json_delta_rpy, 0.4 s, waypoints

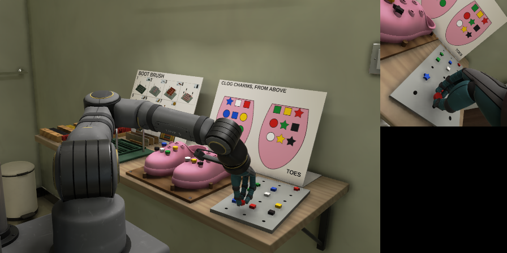R 438 -79 35, 0 0 -100, 100 0 0, 10, tips 12 26 105, 21 49 106, 5 49 105. Base. Camera -238 -530 420, 71 67 -24, 69 -72 3

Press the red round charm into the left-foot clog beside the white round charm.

{"arm": {"position": {"x": 43.4, "y": 135.3, "z": 65.1}, "grip": 0.00, "thumb": {"thumb_x": 1.5, "thumb_y": 10.8, "thumb_z": -3.2}, "index": {"index_x": -1.2, "index_y": -5.6, "index_z": -1.7}, "middle": {"middle_x": 0.0, "middle_y": -4.3, "middle_z": -1.7}}, "base": {"forward": 0.0, "left": -0.1, "turn_left": 0.0}}
